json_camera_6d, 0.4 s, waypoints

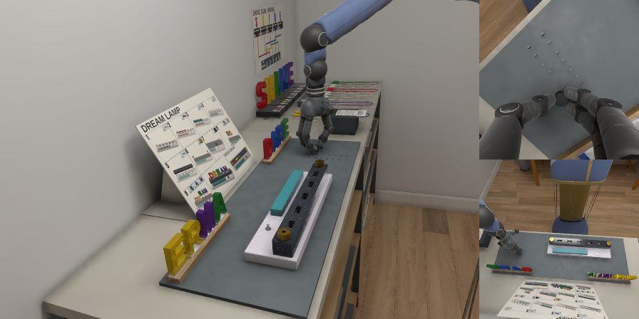R 271 -54 1333, 9 92 39, -91 23 -35, 12, tips 0 -17 175, 15 18 177, -15 18 177. Base. Camera 1392, -9 -92 -39
{"arm": {"position": [0.271, -0.054, 1.333], "rotation": [0.410, 0.323, -0.853, -0.908, 0.234, -0.348], "gripper": 0.012, "thumb": [0.000, -0.017, 0.175], "index": [0.015, 0.018, 0.177], "middle": [-0.015, 0.018, 0.177]}, "base": [0.000, 0.000, 0.000]}

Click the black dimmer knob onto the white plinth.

{"arm": {"position": [0.249, -0.106, 1.270], "rotation": [0.461, 0.306, -0.833, -0.883, 0.256, -0.394], "gripper": 0.000, "thumb": [0.000, 0.007, 0.163], "index": [0.015, -0.003, 0.169], "middle": [-0.015, -0.002, 0.169]}, "base": [0.000, 0.000, 0.000]}
